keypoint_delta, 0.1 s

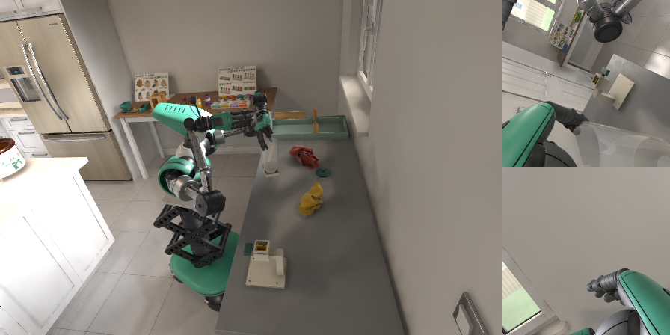R -101 456 1157, 66 20 72, 75 -21 -62, 96, tips 15 -12 123, 21 106 124, 4 106 125, -13 107 122, -28 104 102. L 7 634 1196, 35 91 -24, 33 12 94, 87, tips 15 4 125, 24 -100 126, 6 -96 125, -10 -43 56, -22 -42 51. Base. Camera 992, -6 54 84, 99 12 0

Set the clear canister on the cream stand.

R500500499 L500500500495498486505501513t500483503i499506501m500511500r500500500l501501501 B505485492
